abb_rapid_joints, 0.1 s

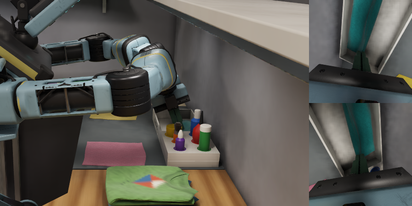R joints 137 24 -92 94 77 -87 -12, 622 -97 820, 37 -6 -93, 92 -13 37, 2. L joints 135 18 -89 86 77 -82 -29, 643 45 822, 38 -6 -92, -92 12 -38, 2. Torso joints 219. Base. Camera 241 -1248 1239, 24 93 -28, 97 -24 5
T_ROB_R: MoveAbsJ [137.1,24.4,-91.9,93.9,76.7,-86.9,-12.3], vmax, fine, tool0;
T_ROB_R: g_MoveTo 1.7;
T_ROB_L: MoveAbsJ [134.9,18.4,-89.2,85.8,76.8,-82.0,-29.1], vmax, fine, tool0;
T_ROB_L: g_MoveTo 2.1;
Set_torso [218.9];
Set_base [0.0,0.0,0.0];

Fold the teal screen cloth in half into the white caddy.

T_ROB_R: MoveAbsJ [135.6,24.4,-91.6,94.6,79.2,-88.1,-11.7], vmax, fine, tool0;
T_ROB_R: g_MoveTo 0.0;
T_ROB_L: MoveAbsJ [133.6,18.7,-89.1,86.8,78.9,-83.7,-28.8], vmax, fine, tool0;
T_ROB_L: g_MoveTo 1.5;
Set_base [-0.2,0.1,0.0];
